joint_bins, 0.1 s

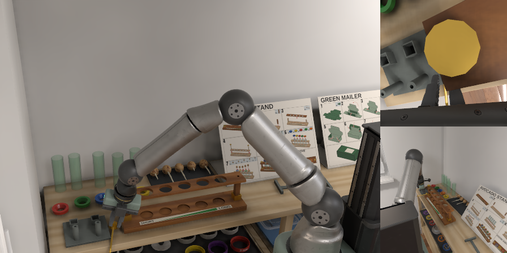R joints 39 40 19 94 -33 35 -76, 587 -295 51, 21 -22 -95, -94 24 -26, 14. Torso joints 459. Base. Camera 765 865 985, -30 -84 -45, -95 33 3

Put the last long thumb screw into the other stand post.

128 128 128 128 128 128 128 33 128 128 128 128
